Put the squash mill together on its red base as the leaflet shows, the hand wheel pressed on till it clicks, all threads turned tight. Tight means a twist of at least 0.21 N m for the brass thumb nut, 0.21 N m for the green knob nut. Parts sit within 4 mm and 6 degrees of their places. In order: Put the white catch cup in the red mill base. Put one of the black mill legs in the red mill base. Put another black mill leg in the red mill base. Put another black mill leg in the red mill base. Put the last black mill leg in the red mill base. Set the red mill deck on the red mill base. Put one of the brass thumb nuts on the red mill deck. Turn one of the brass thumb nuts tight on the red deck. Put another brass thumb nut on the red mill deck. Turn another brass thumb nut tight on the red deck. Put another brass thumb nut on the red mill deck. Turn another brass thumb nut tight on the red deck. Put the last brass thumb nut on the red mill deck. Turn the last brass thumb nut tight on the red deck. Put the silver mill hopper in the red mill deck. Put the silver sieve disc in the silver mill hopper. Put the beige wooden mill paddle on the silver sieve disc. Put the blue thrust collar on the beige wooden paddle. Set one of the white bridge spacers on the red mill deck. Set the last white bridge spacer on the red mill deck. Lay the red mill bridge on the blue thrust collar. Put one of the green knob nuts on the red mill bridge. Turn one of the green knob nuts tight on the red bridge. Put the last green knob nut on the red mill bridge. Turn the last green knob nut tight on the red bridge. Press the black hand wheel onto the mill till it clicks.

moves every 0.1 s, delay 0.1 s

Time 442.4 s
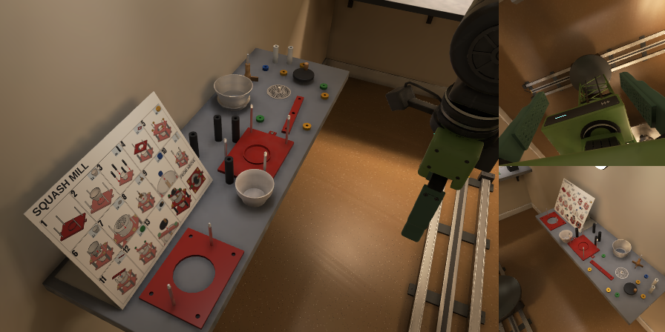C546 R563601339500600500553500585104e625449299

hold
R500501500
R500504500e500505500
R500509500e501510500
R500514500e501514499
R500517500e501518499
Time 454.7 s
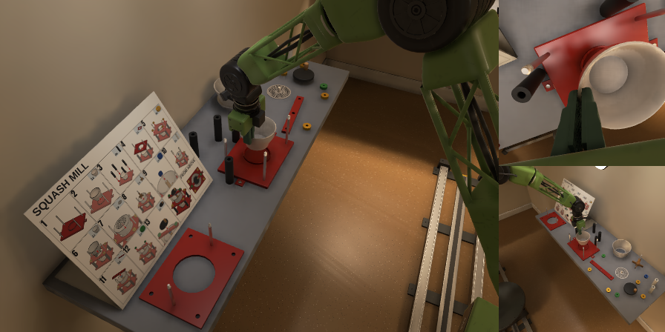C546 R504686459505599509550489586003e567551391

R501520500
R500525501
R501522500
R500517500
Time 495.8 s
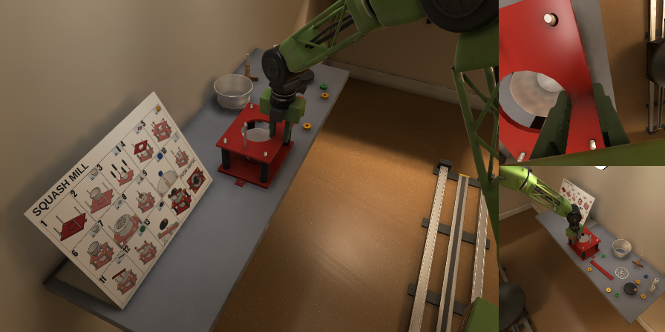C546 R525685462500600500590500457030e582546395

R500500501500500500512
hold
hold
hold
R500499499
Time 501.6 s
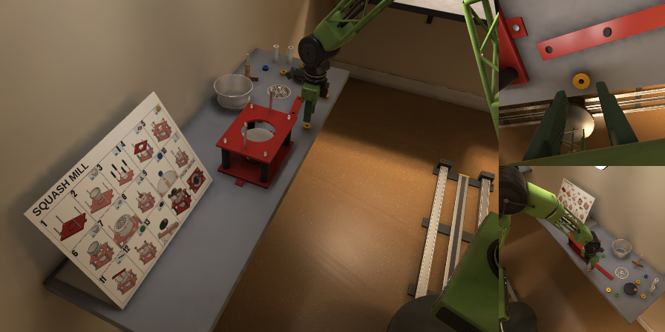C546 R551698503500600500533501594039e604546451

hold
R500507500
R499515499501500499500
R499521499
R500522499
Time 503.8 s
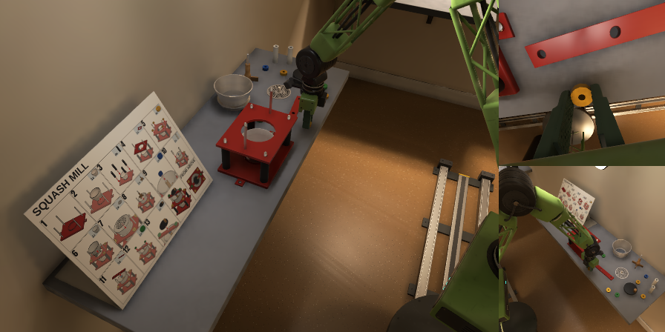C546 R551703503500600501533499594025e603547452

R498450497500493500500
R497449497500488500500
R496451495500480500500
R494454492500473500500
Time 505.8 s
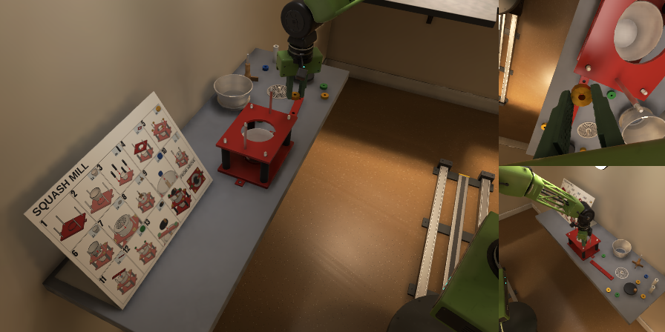C546 R535666484499600500407500464025e610535429

R494502493499475501500
R497502495500484500500
R498502498500493500500
R500500499500498500500
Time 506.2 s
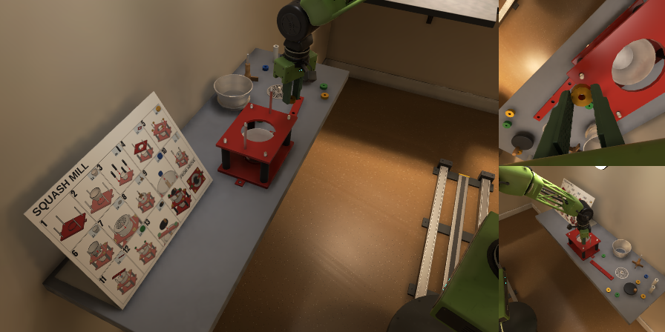C546 R532667482499600500423499436025e609535428

hold
R500500500
R500502500
R500508500
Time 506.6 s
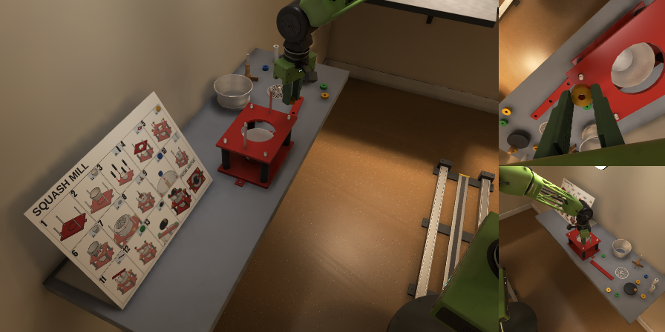C546 R532667482499600500424499435025e609535429

R500516501
R500522501500500499500
R500524501
R500518500
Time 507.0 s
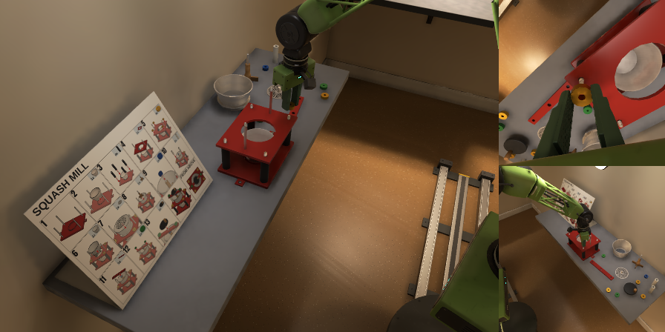C546 R532675482500600500424500435025e605538432

R500512500
R500509499
R500508500
hold
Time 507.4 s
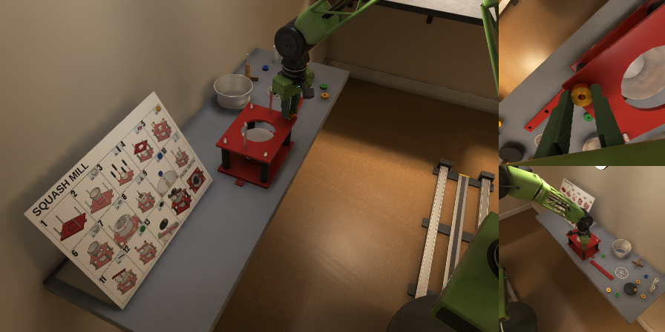C546 R533681482500600500424500435025e603539433

hold
R500501500500517500500
R500501500500534500500
R500502500500540500500
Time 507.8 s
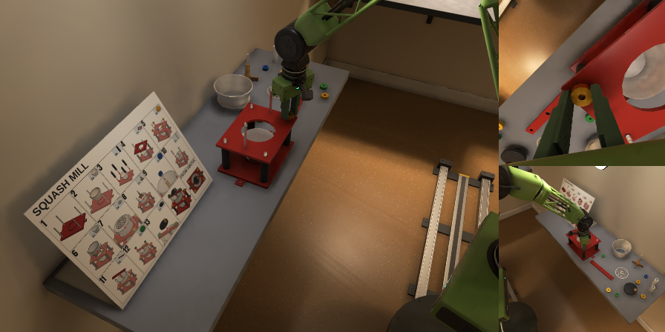C546 R533681482499600500414499450025e603539433

R500502500500541500500
R500502500500541500500
R500501500500541500500
R500501500500541500500
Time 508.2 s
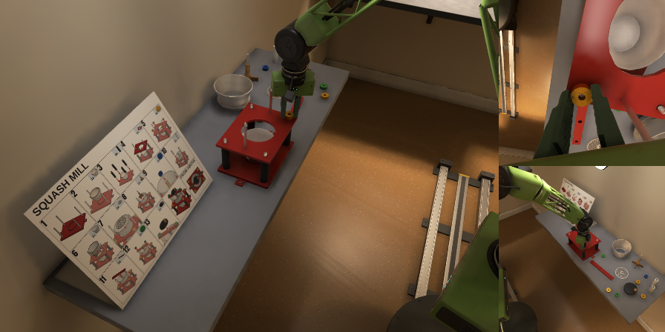C546 R533681482499600500400499508025e603539433

R500501500500541500500
R500501500500540500500
R500501500500540500500
R500501500500541500500
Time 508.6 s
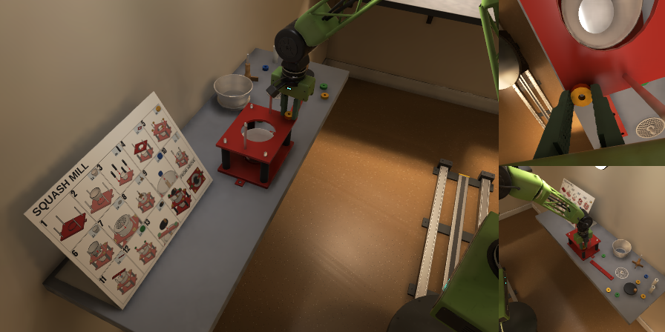C546 R533681482500600500423499563025e603539433

R500501500500541500500
R500501500500541500500
R500501500500541500500
R500501500500541500500
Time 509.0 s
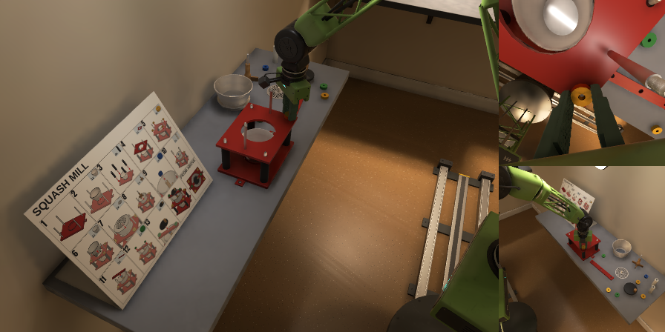C546 R533681482500600501474499596025e603539433

R500501500500541500500
R500501500500541500500
R500501500500541500500
R500501500500541500500
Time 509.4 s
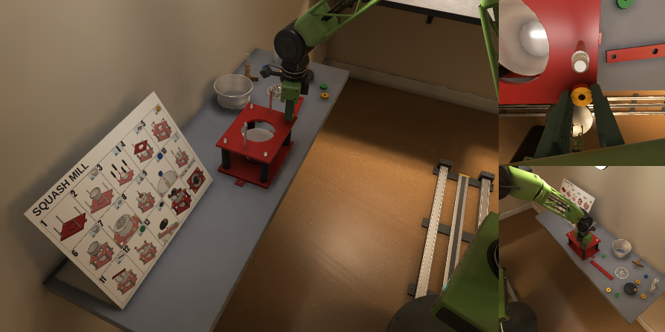C546 R533681482500600501534499594025e602539433

R500501500500541500500
R500501500500541500500
R500501500500541500500
R500501500500540500500
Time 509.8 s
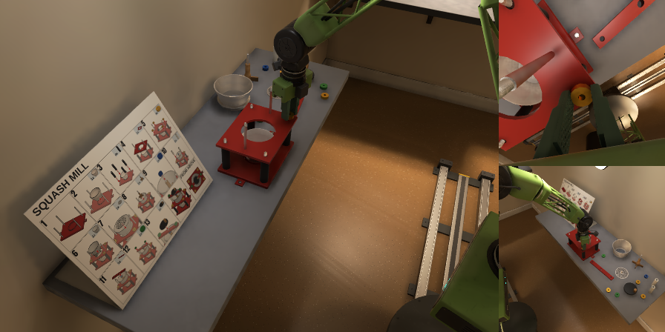C546 R533681482501600500582499557025e602540433

R500501500500540500500
R500501500500541500500
R500501500500541500500
R500501500500541500500
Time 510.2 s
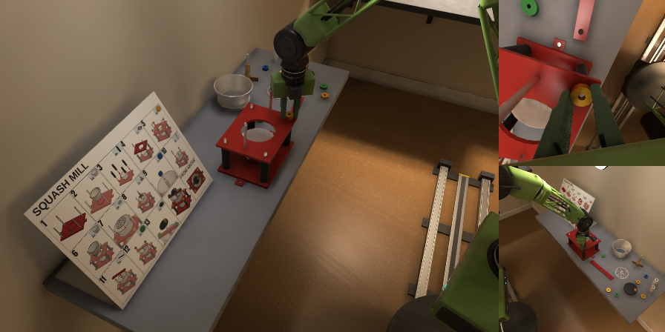C546 R533681482501600500600499500025e602540433

R500501500500541500500
R500501500500541500500
R500501500500541500500
R500501500500541500500
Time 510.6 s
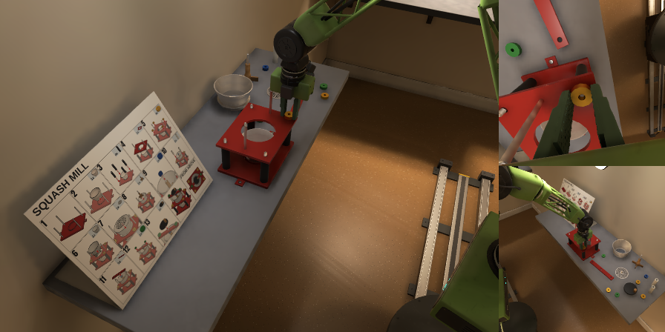C546 R533681482500600500582500443025e602540433

R500501500500541500500
R500501500500541500500
R500501500500541500500
R500501500500541500500
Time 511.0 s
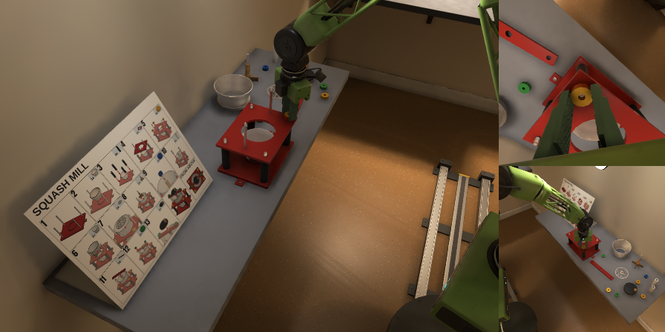C546 R533681482500600500534500406025e602540433

R500501500500541500500
R500501500500541500500
R500501500500536500500
R500501500500520500500
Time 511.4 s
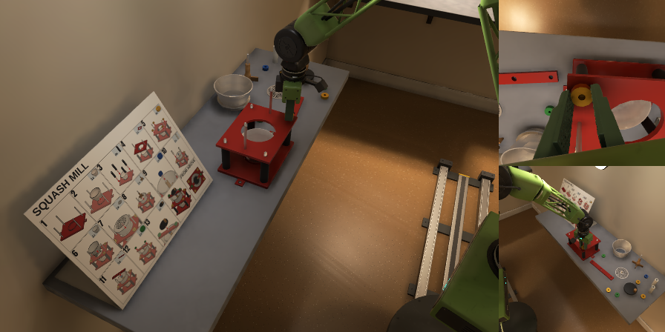C546 R533681482500600500475500403025e602540433

hold
hold
R500501500500500500510
R500501500500497500500
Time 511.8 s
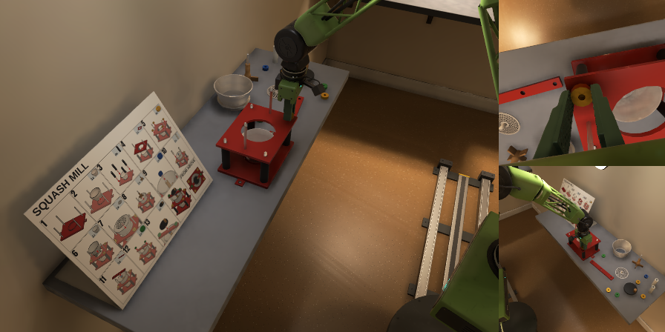C546 R533681482500600500465500406025e602540433

R500501500500482500500
R500500500501467500500
R500500500501461500500
R500499500500460500500
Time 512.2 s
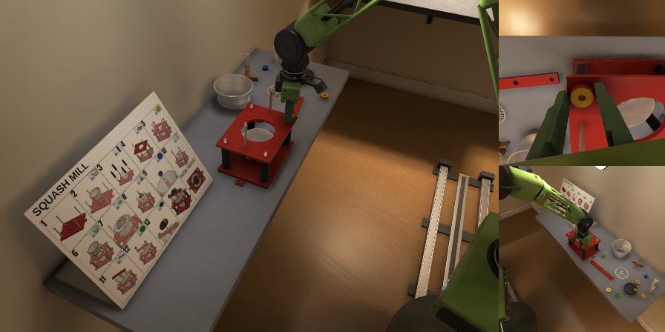C546 R532681482500600500498500400035e602540433

R500500501500460500500
R500500500500459500500
R500500500500459500500
R500499500500460500500
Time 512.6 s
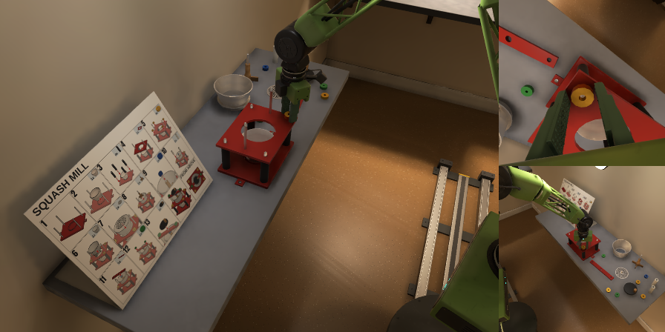C546 R532681482500600500556500417035e602540433

R500500500500460500500
R500500500500460500500
R500500500500460500500
R500500500500460500500
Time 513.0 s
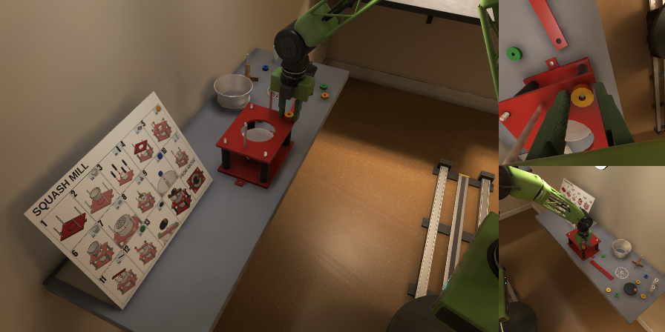C546 R533681482500600500593500464035e602540433

R500500500500459500500
R500500500500459500500
R500499500500460500500
R500500500500460500500
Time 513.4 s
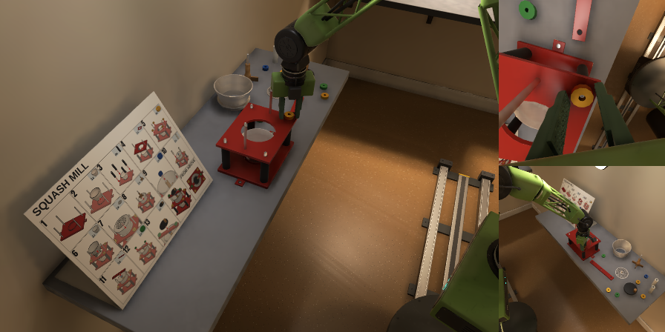C546 R533681482500600500597500525035e602540433

R500500500500460500500
R500500500500460500500
R500500500500460500500
R500500500500459500500
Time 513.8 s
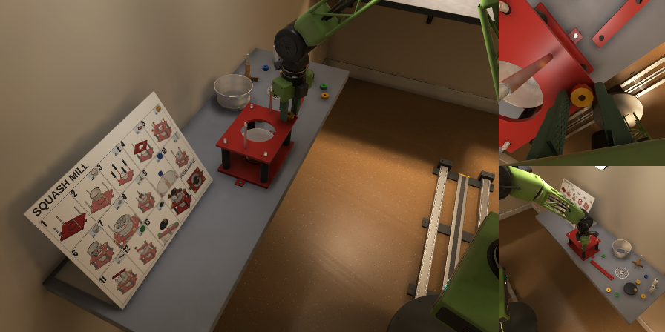C546 R533681482500600500565501576035e602540433

R500500500500459500500
R500500500500460500500
R500500500500460500500
R500500500500460500500
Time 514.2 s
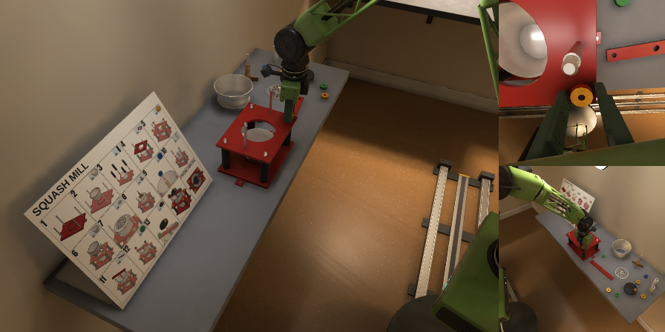C546 R533681482500600499509501600035e602540433

R500499500500460500500
R500499500500460500500
R500500500500459500500
R500500500500459500500
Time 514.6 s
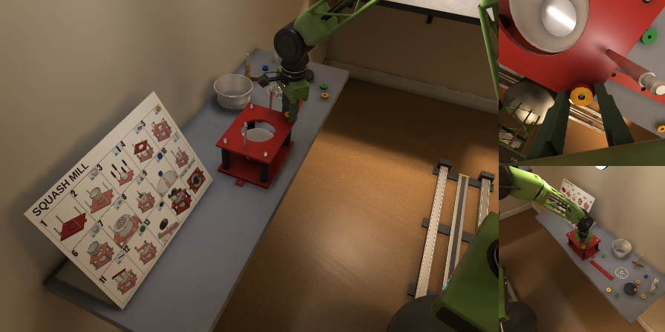C546 R533681482500600499449501586035e602540433

R500500500500460500500
R500500500500460501500
R500500500500460501500
R500500500500460500500
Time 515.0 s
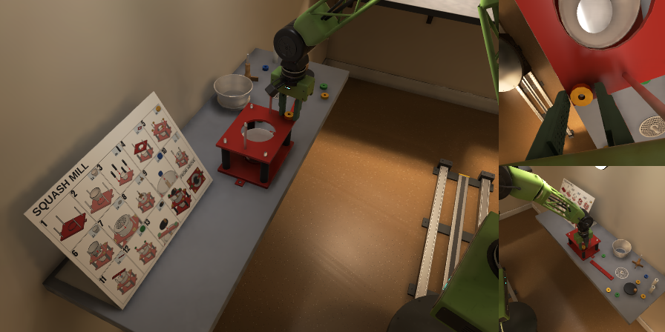C546 R533681482500600500409500541035e603540433

R500500500500460500500
R500500500500460500500
R500499500501459500500
R499500500500467500500
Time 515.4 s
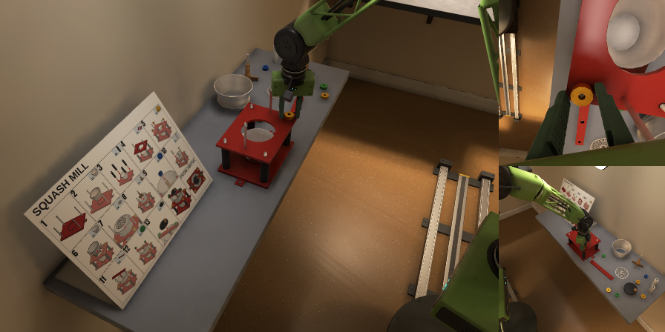C546 R533681482500600500402500481035e602539433

R500500500500485500500
R500500501500498500465
hold
R500500500500509500500
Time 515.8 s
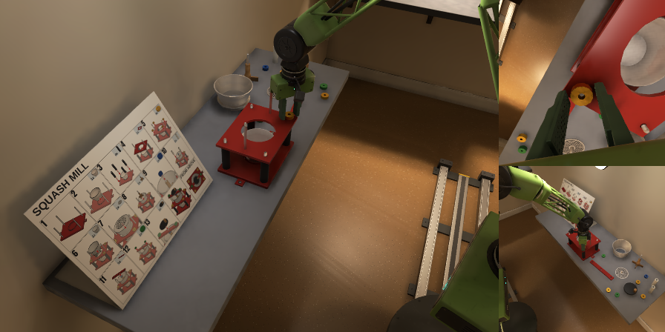C546 R532681482500600500408500461028e602540433

R500500500500524500500
R500500500500535500500
R500500500500540500500
R500500500500541500500
